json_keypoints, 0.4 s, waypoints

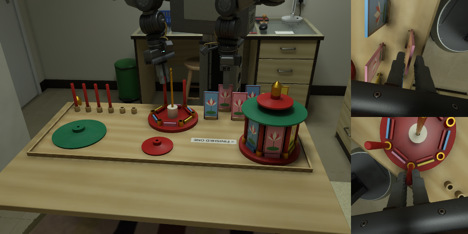R 497 -40 139, 7 19 -98, 94 -35 0, 11. L 419 176 121, 0 0 -100, -96 -27 0, 18. Base. Camera 1472 455 595, -79 -37 -49, -40 91 -4
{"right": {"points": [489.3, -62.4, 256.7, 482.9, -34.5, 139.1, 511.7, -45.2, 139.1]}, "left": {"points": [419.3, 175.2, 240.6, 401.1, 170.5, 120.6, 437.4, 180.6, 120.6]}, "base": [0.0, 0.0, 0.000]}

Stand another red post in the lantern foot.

{"right": {"points": [489.2, -62.5, 246.4, 487.8, -36.4, 128.8, 506.6, -43.4, 128.7]}, "left": {"points": [418.4, 175.5, 229.2, 400.2, 170.8, 109.2, 436.5, 180.9, 109.2]}, "base": [0.3, 0.0, 0.000]}
